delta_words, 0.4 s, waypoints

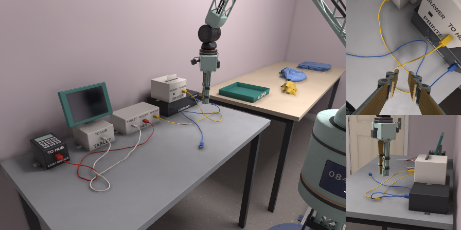R 180 416 1210, 0 100 2, 4 -2 100, 31. Camera 1358, 0 39 92, 100 -1 0

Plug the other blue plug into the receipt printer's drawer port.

R left 8 down 2 near 103 tipnear 1 ccw 25
